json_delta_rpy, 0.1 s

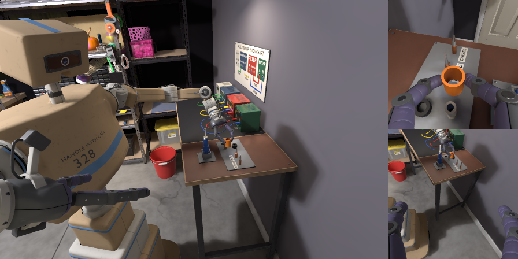R 347 -256 1221, 26 80 -54, 97 -24 11, 126, tips 0 -74 146, 0 74 147. L 526 407 914, 47 -66 -59, -81 -58 0, 25, tips 0 22 146, 0 -20 146. Base. Camera 565 -479 1468, -21 85 -48, 98 20 -7

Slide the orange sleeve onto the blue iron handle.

{"right": {"position": {"x": 0.4, "y": -0.1, "z": 7.9}}, "left": {"position": {"x": -0.1, "y": 0.2, "z": 8.2}, "grip": 0.08}}
